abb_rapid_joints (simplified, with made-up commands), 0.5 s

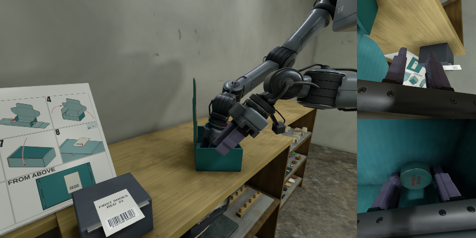R joints 36 -14 -58 38 -22 -51 51, 506 142 20, 27 14 -95, -47 88 0, 57. L joints -21 12 -5 118 13 -58 12, 441 307 148, 62 15 -77, -24 97 0, 34. Torso joints 718. Base. Camera 416 756 349, 29 -92 -28, -95 -30 -1
T_ROB_R: MoveAbsJ [36.1,-14.4,-58.0,38.0,-22.4,-51.5,51.1], v10, fine, tool0;
T_ROB_R: g_MoveTo 57.4;
T_ROB_L: MoveAbsJ [-20.6,11.7,-4.8,117.7,13.4,-58.4,11.9], v10, fine, tool0;
T_ROB_L: g_MoveTo 34.4;
Set_torso [718.0];
Set_base [0.0,0.0,0.0];

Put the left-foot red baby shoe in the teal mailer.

T_ROB_R: MoveAbsJ [33.6,-9.5,-53.7,56.2,-32.2,-64.1,57.8], v150, fine, tool0;
T_ROB_L: MoveAbsJ [-20.7,11.6,-4.7,117.6,13.3,-58.3,11.9], v10, fine, tool0;
Set_base [0.1,0.0,0.0];
